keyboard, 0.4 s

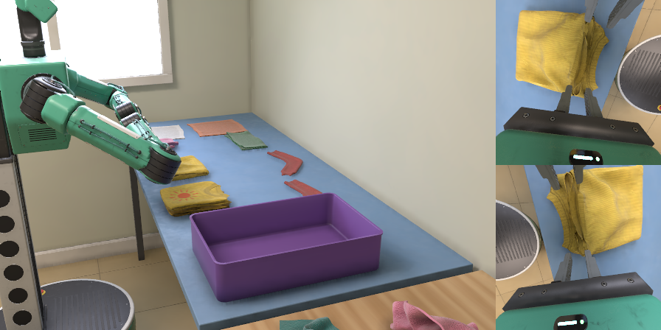R -363 688 1854, 28 93 25, 88 -35 33, 26. L -405 686 1979, 38 93 -3, -86 34 -39, 26. Base. Camera 740, -1 34 94, 100 2 0

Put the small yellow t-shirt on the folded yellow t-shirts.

R> a11 r5 s5 k2 j6 L> a11 r6 s4 k2 j6
